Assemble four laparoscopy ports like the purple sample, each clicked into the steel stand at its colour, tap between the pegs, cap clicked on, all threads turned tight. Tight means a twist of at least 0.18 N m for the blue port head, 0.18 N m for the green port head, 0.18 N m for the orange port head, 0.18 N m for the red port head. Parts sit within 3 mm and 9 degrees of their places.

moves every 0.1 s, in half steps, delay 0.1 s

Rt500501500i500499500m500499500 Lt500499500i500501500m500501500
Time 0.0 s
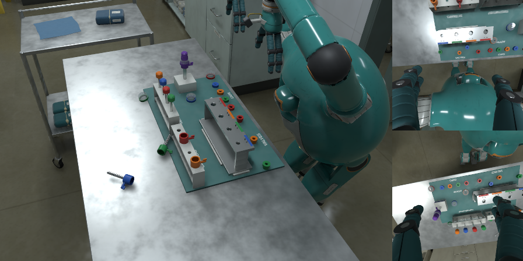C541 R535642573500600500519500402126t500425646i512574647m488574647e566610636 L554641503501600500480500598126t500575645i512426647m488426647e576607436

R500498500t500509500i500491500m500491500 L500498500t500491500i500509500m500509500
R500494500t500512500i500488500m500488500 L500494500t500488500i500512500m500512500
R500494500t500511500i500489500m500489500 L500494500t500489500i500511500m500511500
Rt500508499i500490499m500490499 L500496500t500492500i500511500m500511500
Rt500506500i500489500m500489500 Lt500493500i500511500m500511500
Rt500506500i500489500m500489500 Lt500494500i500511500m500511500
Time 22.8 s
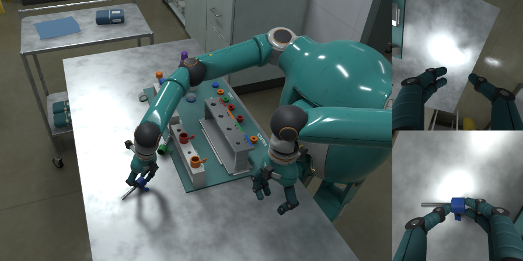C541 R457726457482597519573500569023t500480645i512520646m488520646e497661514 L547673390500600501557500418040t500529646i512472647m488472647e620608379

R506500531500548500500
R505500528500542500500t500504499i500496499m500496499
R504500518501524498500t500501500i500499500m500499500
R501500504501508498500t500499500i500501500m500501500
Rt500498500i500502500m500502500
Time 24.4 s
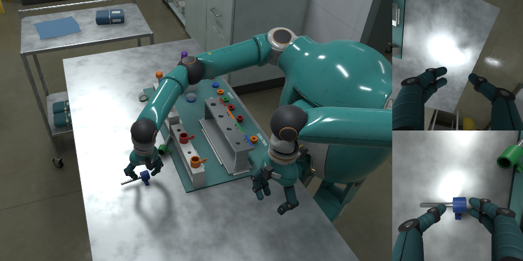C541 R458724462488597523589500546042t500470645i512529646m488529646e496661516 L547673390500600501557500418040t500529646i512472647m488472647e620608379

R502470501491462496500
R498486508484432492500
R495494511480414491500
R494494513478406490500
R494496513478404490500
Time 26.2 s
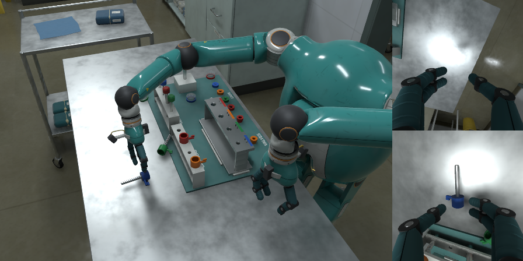C541 R456719466512596476457526586042t500470645i512529646m488529646e492662541 L547673390500600501557500418040t500529646i512472647m488472647e620608379

R509528496507504504500
R508534492
R503530495502502501500
R503528495502504499500
R503524495t500503500i500497500m500496500
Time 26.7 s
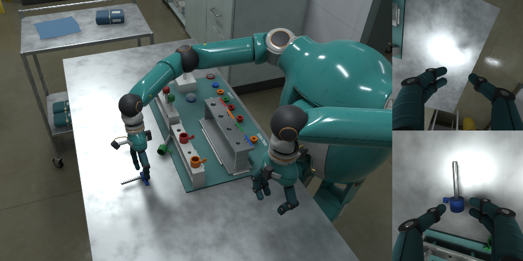C541 R458726465510597480459522588042t500470645i512529646m488529646e493665539 L547673390500600501557500418040t500529646i512472647m488472647e620608379

R503516497500500500500t500511500i500489500m500489500
R500506500499496502500t500503500i500498500m500498500
Rt500501500i500499500m500498500
Ri500496500
Ri500496500m500500501
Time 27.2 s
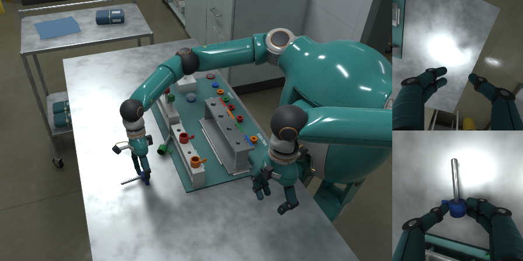C541 R458729464509598480458522588033t500474645i512524646m488524646e493666539 L547673390500600501557500418040t500529646i512472647m488472647e620608379

Ri500496500m500501500
Rt500501500i500499500m500499500
Rt500507498i500496499m500494498
Rt500513496i500492497m500490497
Rt500514496i500489497m500489497
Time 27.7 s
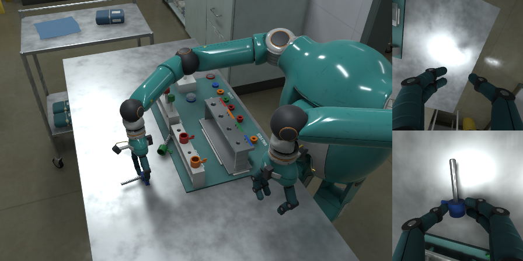C541 R458729464509598480458522588029t500476645i512521646m488522646e493666539 L547673390500600501557500418040t500529646i512472647m488472647e620608379

hold
Rt500513496i500488497m500489497
R500496500 L499500502499502502500
R502474499 L498498508501520504500
R509448496499504498500 L495494517504542507500
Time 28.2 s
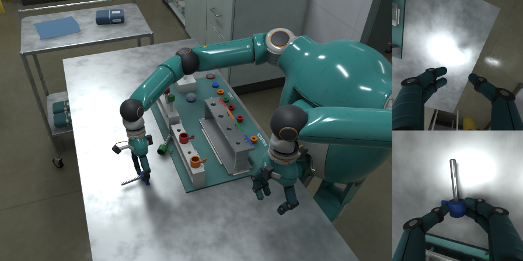C541 R458728464509598480458522588026t500477645i512520646m488521646e493665539 L547673390499600501556501417040t500529646i512472647m488472647e620608379

R532432490494518490500 L494490530510568511500
R558430484492536483500 L494488538513588514500
R575430481489546479500 L493488542512598516500
R585428477488552474500 L491488543512602518500
R589428476486552474500 L490488545511602521500e496516493
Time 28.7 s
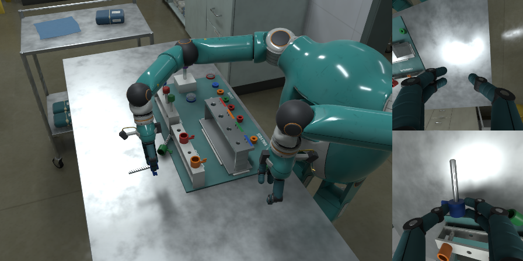C541 R471710460514594470487532594026t500477645i512520646m488521646e492659548 L545670400492599514485512402040t500529646i512472647m488472647e621613376

R592428475486552474500 L491486543510600525500
R592430475490552466500 L492486539507590529500
R594436473492552459500 L493492533505578528500
R595438471491550456500 L495492526504564526500
R596440472491550456500 L496494522503552521500
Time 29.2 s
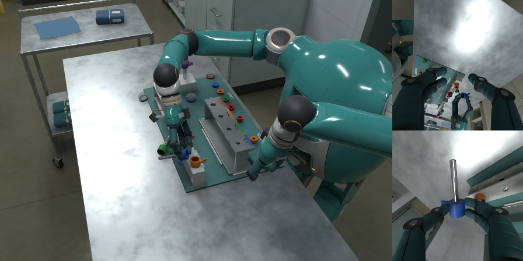C541 R496691453522585453542536584026t500477645i512520646m488521646e493654554 L542666411486595529416504446040t500529646i512472647m488472647e621618374

R598440474493550455500 L495492528504558524500
R598440474493548455500 L493490533504572530500
R598442472491548454500 L490490537502582538500e491520494
R594444473491548454500 L489488541500588548500e491522494
R580452478494540461500 L490486545498590555500e496528491
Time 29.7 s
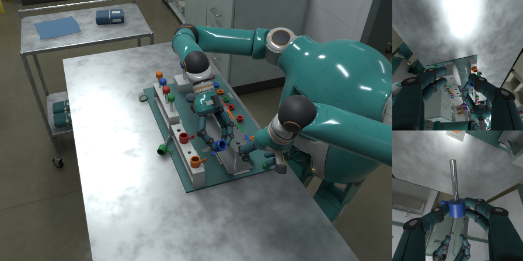C541 R523675445528571435584515552026t500477645i512520646m488521646e493650555 L540664419482589542403478506040t500529646i512472647m488472647e620624372

R562460483496530470500 L492486545499588558500e496532491
R536480491498516483500 L491490541500584556500e492534492
R511494497500506494500 L492490537500578554500
L492492531499562543500
L494492521498544531500
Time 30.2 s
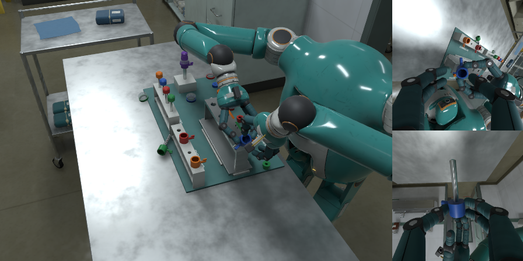C541 R534669442527564428594500535026t500477645i512520646m488520646e493647553 L538660431477579557455439565040t500529646i512472647m488472647e617632370

L497496512500522516500
R500500500
hold
L501500498500500500500
hold
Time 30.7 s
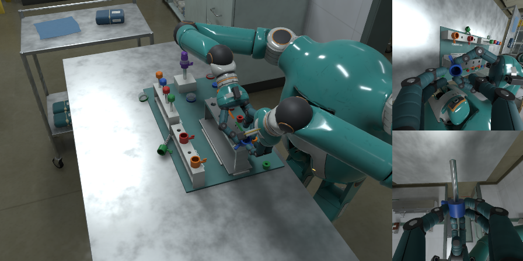C541 R534668442527564428594500535026t500477645i512520646m488520646e493647553 L537660433478577560471436571040t500529646i512472647m488472647e616634370

hold
hold
L497516512498500501500
L494534523496500501500
L492540529495500503500
L491532525497502503500t500495500i500504500m500504500
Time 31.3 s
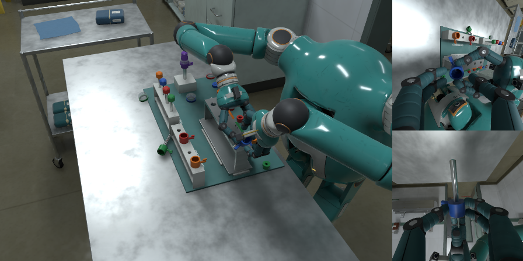C541 R534669442527564428594500535026t500477645i512520646m488520646e493647553 L536665437477578558472437573040t500529646i512472647m488472647e614635370

L494518513500500500500t500487500i500512500m500512500
L497506503501498498500i500512500m500512500
L500500500501498498500t500497500i500501500m500501500
Lt500490495i500506497m500508496
Lt500479490i500514494m500517493
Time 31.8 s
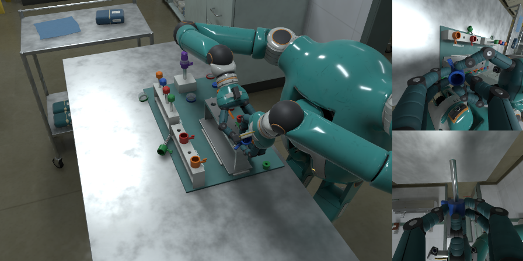C541 R534668442527564428594500535026t500477645i512520646m488520646e493647553 L535667439477578558471438573025t500521646i512479647m488478647e613636370

Lt500472485i500521491m500523490
Lm500522491
Lt500475488i500518493m500522492
Lt500480492i500515495m500519494
Lt500478490i500517494m500521492
Ri500488495m500490497 Li500516494
Lt500481492i500514495m500518494
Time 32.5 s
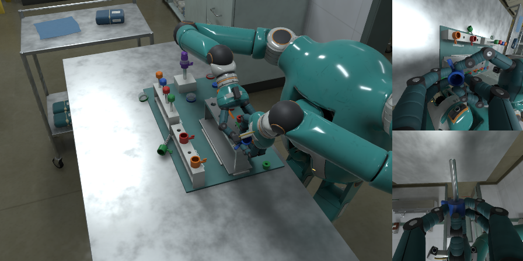C541 R534668442527564428594500535028t500477645i512520646m488522646e493647553 L535668439477578558471438573022t500519645i512481646m488479646e613636370

Rt500510497i500491497m500493498
Rt500504499i500497499m500498499
R499498502t500499500i500501500m500501500
Rt500498500i500502500m500502500
Rt500497500i500503500m500503500
R500500500t500496500i500504500m500504500
Rt500495500i500507500m500505500
Rt500497500m500504500
Rm500503500
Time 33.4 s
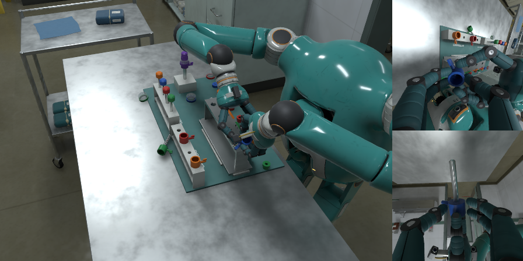C541 R533668442527564428594500535039t500471645i512526646m488527646e493647553 L535667439477578558471438573022t500519645i512481646m488479646e613636370

R499498504t500499500
R492482521
R485466542
R477456562
R474458576502502501500t500502500i500498500m500498500
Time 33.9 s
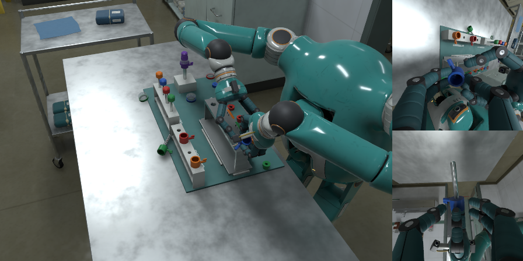C541 R531663448527564428594500535042t500470645i512529646m488529646e495644562 L535667438477578558471437573022t500519645i512481646m488479646e613636370

R469472585511516497500t500503500m500497500
R468488589523532492500t500502500m500499500 L501502502501496498500
R464500598530540489500t500504499i500496499m500496499 L501502513501474490500
R462508604532542490500t500500501i500500501m500501500 L502502523501450482500e511458505
R463510602531540492500m500501500 L503502534502432478500e511436513
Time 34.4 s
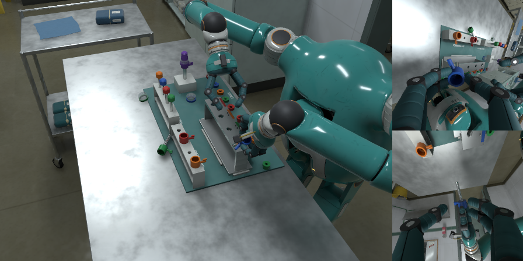C541 R522659473514575435599491511036t500473645i512526646m488526646e507634585 L535668440474579555459439568022t500519645i512481646m488479646e614632371

R467510595529536491500t500498501i500501501 L504504540503422474500t500480492m500519493e503432521
R469506587525534492500 L504502540503418472500t500477490i500517494m500522492e490430530
R467510586525534492500 L502504540506418470500t500475488i500519493m500524490e477430539
R464512588527534493500 L501506542506416470500t500473487i500520492m500525490
R464508590527534493500 L503502544504414470500
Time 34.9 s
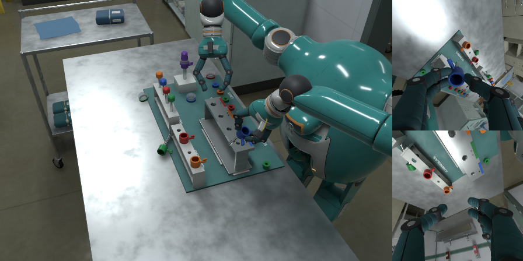C541 R513662498501588453595485475039t500472646i512527647m488527646e523626599 L536669450462586534412455518022t500519645i512482646m488479646e610614380

R465508592527536491500 L502504546504410468500
R462510597529538491500 L500506548505406466500
R458512605531542492500 L501506550505400464500e442442594
R457512607532542490500e529492514 L501506550506396462500e444450601
R457510609532542490500 L501506550506396462500
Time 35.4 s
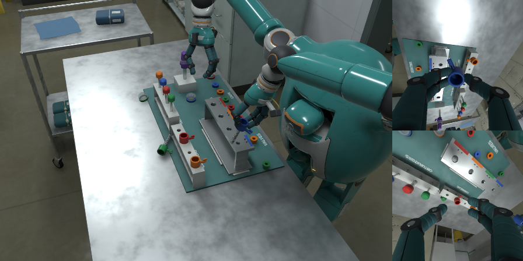C541 R502664525497597478579489439039t500472646i512527647m488527646e535621606 L537671461474596507422484439021t500519645i512482646m488479646e595598403

R460512597529538491500 L499510543505400464500
R465508584526534495500 L500506533504406468500
R480506553518522496500 L500518523504434476500
R492502521509508498500 L501534519501472490500
L501532513501494498500t500474488i500519493
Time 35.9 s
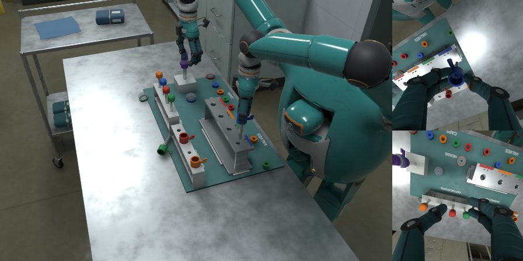C541 R494667547500600499558499418039t500472646i512527647m488527646e538620606 L537674470500600500485500401021t500519645i512482646m488479646e585597419

Lt500480491i500514495m500520492
Lt500482493i500513496m500518493
hold
hold
hold
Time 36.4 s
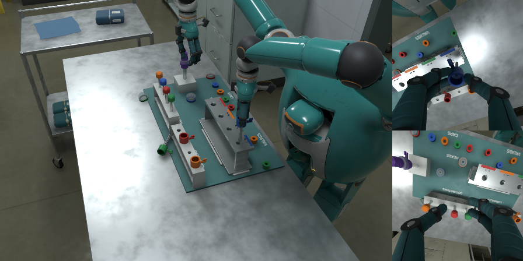C541 R494667547500600500558500419039t500472646i512527647m488527646e538620606 L537677472500600500485500401022t500519645i512481646m488479646e585598419

hold
L502510509
L501518519499498502500
L500520523
L499520520499498504500
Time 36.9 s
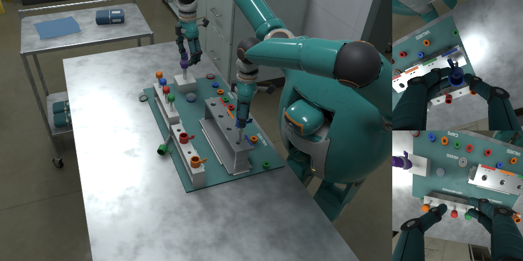C541 R494667546500600500558500419039t500472646i512527647m488527646e538620606 L537680475499600500486500401022t500519645i512482646m488479646e583598421

L499526510
R500500500 L499528504
L498518499
L500508500
hold
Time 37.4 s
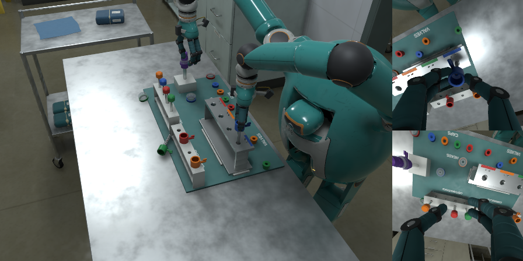C541 R494667546500600500558500419039t500472646i512527647m488527646e538620606 L537685476498600499487499401022t500519645i512482646m488479646e581600423

hold
L500524500
L498550499
L500564500
L498560499
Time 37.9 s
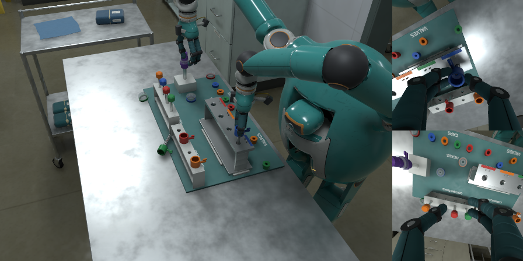C541 R494667547500600500558500419039t500472646i512527647m488527646e538620606 L537694476498600499487499401022t500519645i512482646m488479646e578603423

L500550500
L500536500
L499528502
L499534502t500478490i500514495m500520492
L499530502t500474487i500517493m500519493
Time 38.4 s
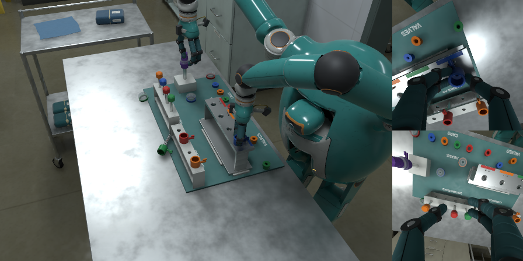C541 R494667546500600500558500419039t500472646i512527647m488527646e538620606 L537702476497600500487499401021t500521645i512484645m488481645e576606424

Lt500471485i500518493m500520493
L498504499
L498488499t500471486
L498488499
hold
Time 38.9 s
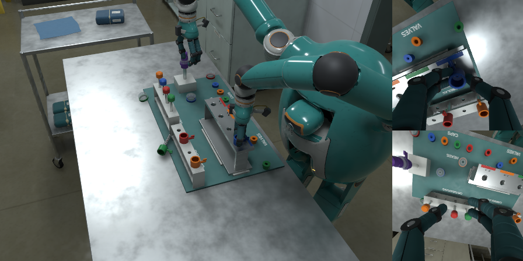C541 R494667546500600500558500419039t500472646i512527647m488527646e538620606 L537702476498600500487500401021t500520645i512484645m488480645e576606424

hold
Lm500522492
Lt500478491i500514495m500517495
L499496502500502500500t500492497i500505498m500506498
L499500502500506500500t500501500i500499500m500499500
Lt500502500i500498500m500498500
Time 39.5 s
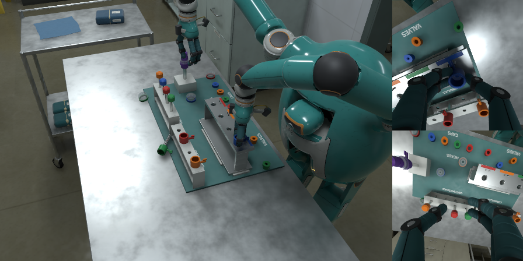C541 R494667547500600500558500419039t500472646i512527647m488527646e538620606 L537702476498600500485500401024t500522645i512483645m488480646e576606424

Lt500502500i500497500m500497500
Lm500497500
Lt500501500i500498500m500498500
L500502500t500501499m500500499
Lm500501500
hold
Li500498500
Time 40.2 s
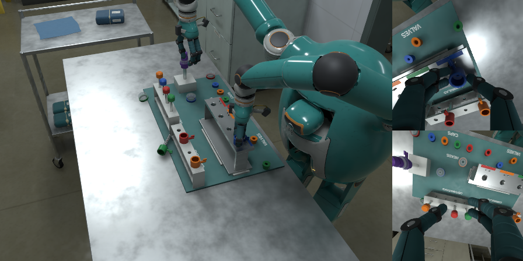C541 R494667547500600500558500419039t500472646i512527647m488527646e538620606 L537702476498600500484500401030t500525645i512479646m488477645e576606424

L499486498t500503501i500495501m500497501
L493462496i500495501m500496501
L476452489500498500500i500496501
L458462479
L449478474501498498500t500501500i500498500
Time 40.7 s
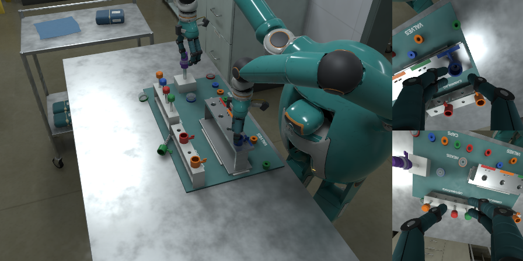C541 R494667547500600500558500419039t500472646i512527647m488527646e538620606 L532694474498600500485499401037t500528645i512474647m488474647e577605422

L456490480501498498500m500499500
L452502479498496499500
L433512470498496499500
L416520459501496498500
L405524454501494498500
